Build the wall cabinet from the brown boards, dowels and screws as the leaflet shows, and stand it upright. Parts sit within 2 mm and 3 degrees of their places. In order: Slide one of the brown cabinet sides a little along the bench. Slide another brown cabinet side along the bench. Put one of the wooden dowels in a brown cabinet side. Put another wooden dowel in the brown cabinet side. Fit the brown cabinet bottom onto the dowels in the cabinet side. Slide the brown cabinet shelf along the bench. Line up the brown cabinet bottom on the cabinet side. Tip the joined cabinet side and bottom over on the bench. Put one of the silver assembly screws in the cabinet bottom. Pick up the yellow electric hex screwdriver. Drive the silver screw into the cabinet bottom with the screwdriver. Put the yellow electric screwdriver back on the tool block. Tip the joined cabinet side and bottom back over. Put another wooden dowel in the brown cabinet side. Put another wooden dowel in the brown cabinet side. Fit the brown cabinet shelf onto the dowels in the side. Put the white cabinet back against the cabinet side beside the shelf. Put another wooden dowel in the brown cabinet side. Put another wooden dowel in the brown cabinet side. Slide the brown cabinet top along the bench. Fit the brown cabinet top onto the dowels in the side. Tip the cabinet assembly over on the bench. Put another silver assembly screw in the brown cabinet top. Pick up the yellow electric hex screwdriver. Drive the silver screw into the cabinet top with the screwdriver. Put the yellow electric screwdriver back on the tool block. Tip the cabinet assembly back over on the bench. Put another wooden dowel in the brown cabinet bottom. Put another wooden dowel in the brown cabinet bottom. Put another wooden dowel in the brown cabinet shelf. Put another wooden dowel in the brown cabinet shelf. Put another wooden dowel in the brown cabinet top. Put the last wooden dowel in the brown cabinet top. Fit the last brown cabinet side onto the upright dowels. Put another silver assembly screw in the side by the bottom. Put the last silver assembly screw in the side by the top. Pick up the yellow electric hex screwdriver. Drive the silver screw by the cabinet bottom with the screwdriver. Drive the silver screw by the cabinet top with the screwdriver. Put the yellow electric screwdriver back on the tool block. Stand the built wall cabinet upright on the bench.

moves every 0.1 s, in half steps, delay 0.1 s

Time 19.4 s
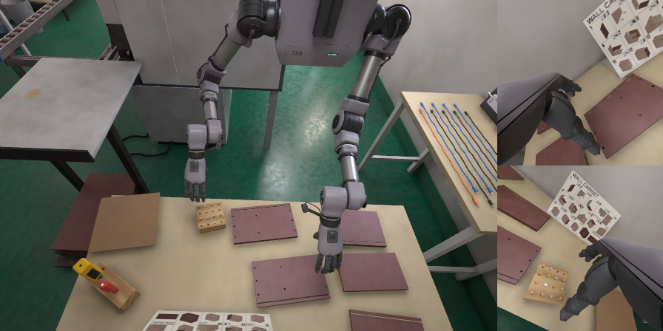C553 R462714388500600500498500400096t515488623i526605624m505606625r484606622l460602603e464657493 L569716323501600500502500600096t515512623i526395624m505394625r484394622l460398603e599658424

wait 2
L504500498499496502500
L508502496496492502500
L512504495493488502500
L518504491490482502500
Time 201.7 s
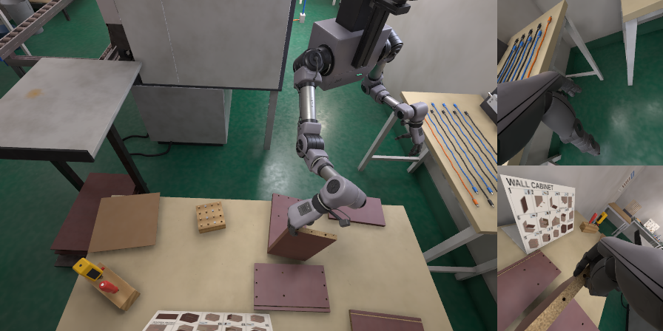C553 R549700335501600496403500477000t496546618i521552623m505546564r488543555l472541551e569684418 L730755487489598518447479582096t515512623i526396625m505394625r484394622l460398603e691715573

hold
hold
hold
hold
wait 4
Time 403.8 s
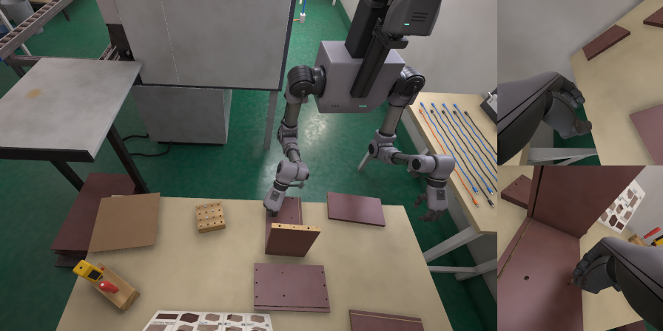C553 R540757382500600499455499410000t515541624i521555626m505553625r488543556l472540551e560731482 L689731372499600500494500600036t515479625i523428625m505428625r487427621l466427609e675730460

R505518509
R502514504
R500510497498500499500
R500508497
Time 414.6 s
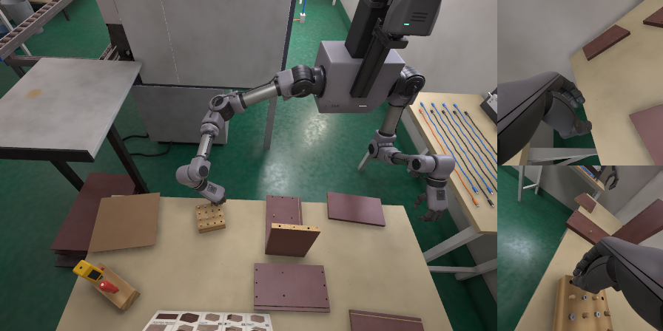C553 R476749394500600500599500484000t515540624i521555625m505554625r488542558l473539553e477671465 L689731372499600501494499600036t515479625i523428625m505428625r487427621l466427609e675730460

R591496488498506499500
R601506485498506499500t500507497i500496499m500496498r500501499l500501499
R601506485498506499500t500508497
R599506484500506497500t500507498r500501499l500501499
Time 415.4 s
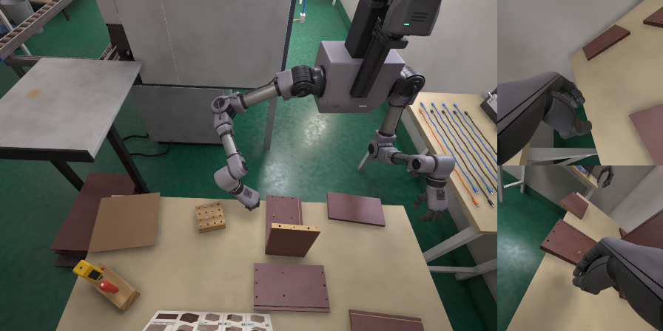C553 R517750388500600501597500476000t515540624i521554625m505553625r488543556l472540552e484689469 L689731372499600501494499600036t515479625i523428625m505428625r487427621l466427609e675730460

R598506486498506499500
R598504486500506500500
R598506486500506500500
R598506486500506500500
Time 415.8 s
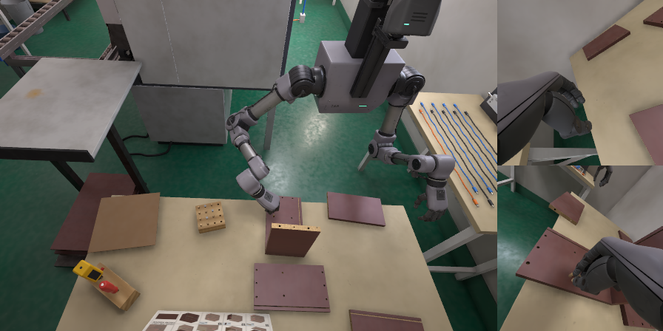C553 R538751384500600500596500472000t515540624i521554625m505553625r488543557l472540552e504712467 L689731373499600501494499600036t515479625i523428625m505428625r487427621l466427609e675730460

R598506486500504500500
R590510486500504500500
R580518489500504500500
R548524493
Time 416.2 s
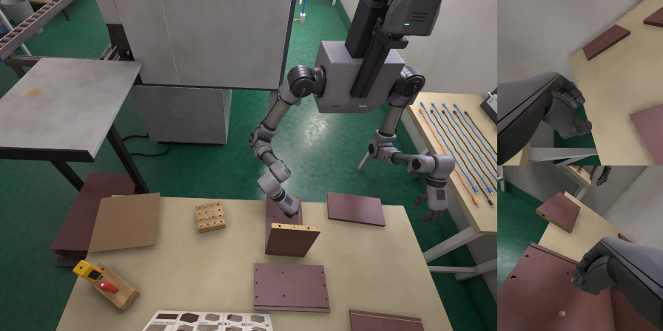C553 R558753381501600500595500468000t515540624i521554625m505553625r488543557l472540552e533727462 L689731372499600500494499600036t515479625i523428625m505428625r487427621l466427609e675730460

R517526499
R497518500499500502500
hold
hold
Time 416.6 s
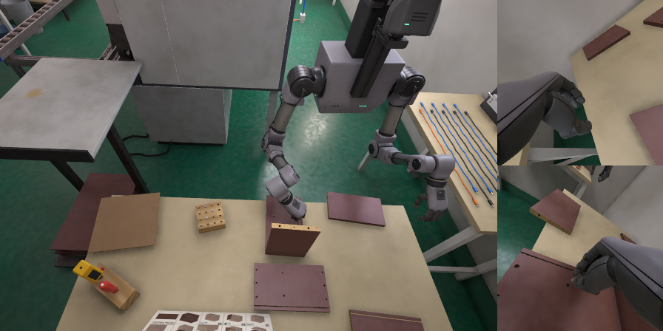C553 R562757380500600500595500467000t515540624i521554625m505553625r488543557l472540552e538729463 L689731372499600501494499600036t515479625i523428625m505428625r487427621l466427609e675730460

hold
hold
hold
R493508505
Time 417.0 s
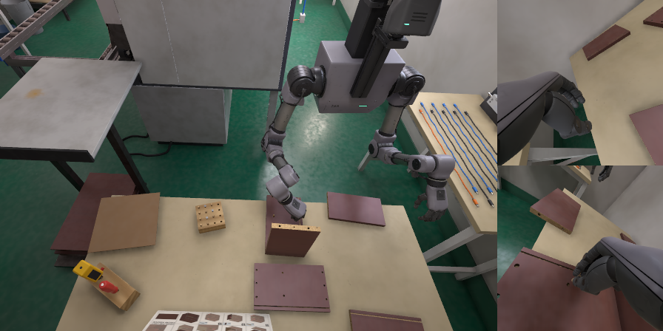C553 R562757380500600500595500467000t515540624i521554625m505553625r488543557l472540552e538729463 L689731372499600501494499600036t515479625i523428625m505428625r487427621l466427609e675730460

R491516508
R492516506
R496512502
R500510500
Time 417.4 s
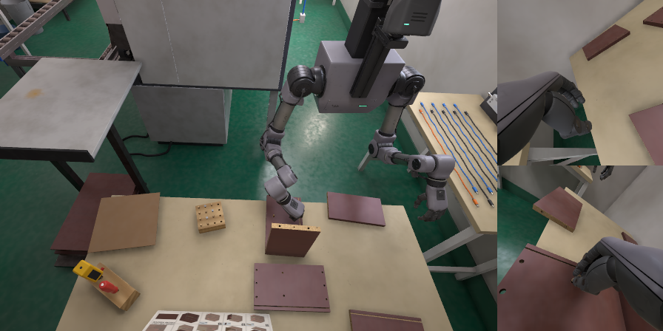C553 R560760382500600500595500468000t515540624i521554625m505553625r488543557l472540552e536729465 L689731373499600501494499600036t515479625i523428625m505428625r487427621l466427609e675730460

R500508500
hold
R500502500
Rt500506498i500497498m500496498
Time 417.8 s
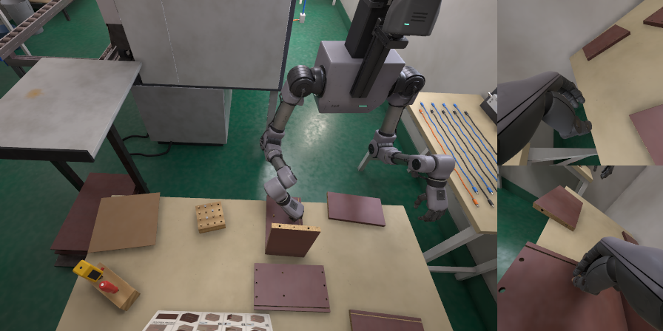C553 R560761381500600500595500467000t515540624i521554625m505553625r488543557l472540552e536729465 L689731372499600500494499600036t515479625i523428625m505428625r487427621l466427609e675730460

Rr500500499
Rt501507498i500496499
hold
Rr500500499l500500499
R500506500t501509497m500496498
R500510500
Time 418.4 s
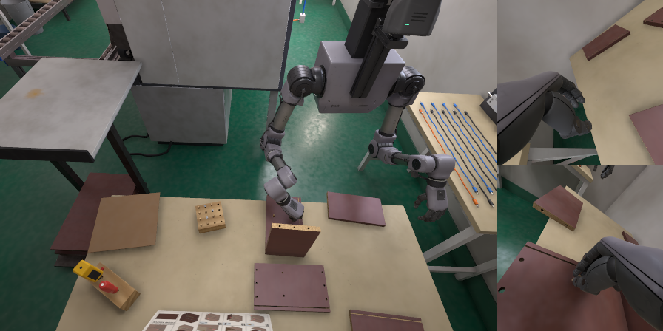C553 R560761381500600500595500468000t515540624i521554625m505553625r488543556l472540551e537729465 L689731372499600500494499600036t515479625i523428625m505428625r487427621l466427609e675730460

Rt501505498i500499499m500499499r500499502l500499502
R502504501t500497500i500505500m500505500r500499505l500499504
R502502501t500492500i501508500m500509500r500497507l501498508
R502500501t500491501i501508501m500509501r500498507l501498506
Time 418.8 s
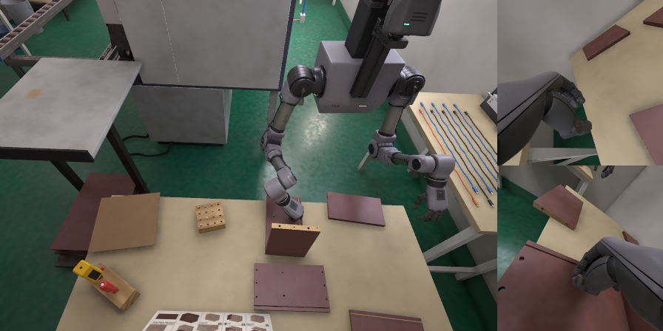C553 R560762381500600500595500468006t515537624i521558625m505557625r488541561l473539555e537729465 L689731372499600501494499600036t515479625i523428625m505428625r487427621l466427609e675730460

R500498500m500506501r500499505l500499504
R498494499t500497500i500501500m500502500r500500503
R498486499
R501478498
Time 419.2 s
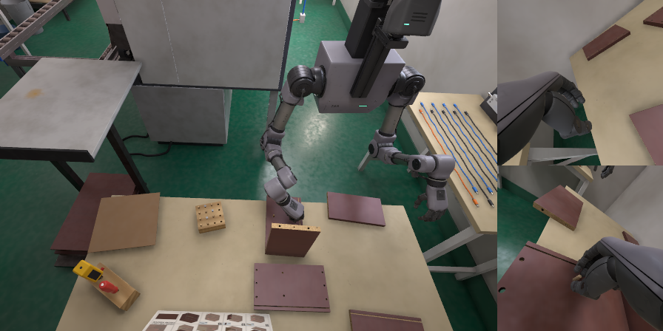C553 R560760381500600500595500467016t515531624i522562625m505563625r489540566l473538559e536729465 L689731372499600500494499600036t515479625i523428625m505428625r487427621l466427609e675730460

R511480496
R521488491t500501500
R522496490
R516504493
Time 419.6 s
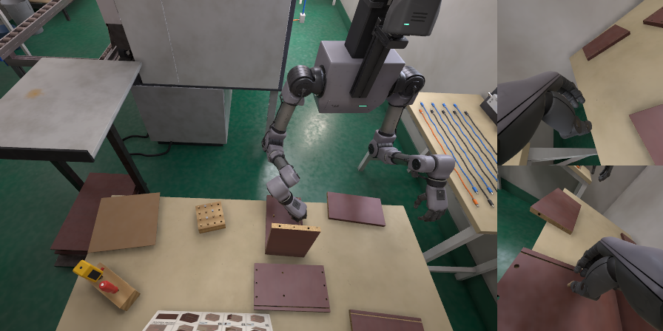C553 R564758380500600500595500468016t515531624i522562625m505563625r489540566l473538559e540729462 L689731372499600500494499600036t515479625i523428625m505428625r487427621l466427609e675730460

R507510498
R500512503
R500516506
R500520506
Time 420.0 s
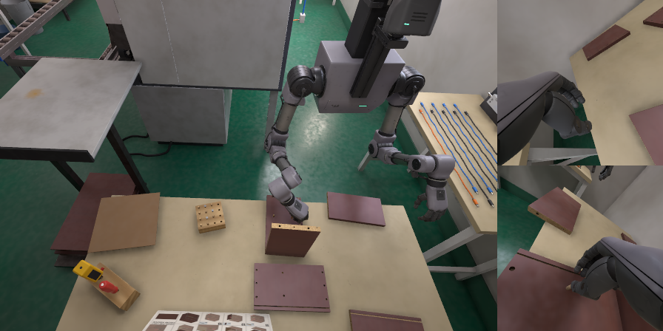C553 R564759380500600500595500467015t515532624i522562625m505563625r489540566l473538559e542730463 L689731372499600500494500600036t515479625i523428625m505428625r487427621l466427609e675730460

R500522506t500499501
R501524508
R502524510
R502524510
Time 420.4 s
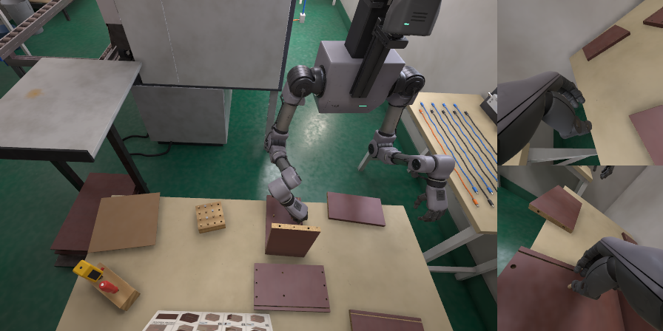C553 R564760380499600499595501467014t514533623i522562625m505563625r489540566l473538559e543730464 L689731372499600500494500600036t515479625i523428625m505428625r487427621l466427609e675730460

Rt501497502
Rt501496502
hold
Rt502495502
Rt502494502
hold
R504520508t502494502
R503508503t502493502
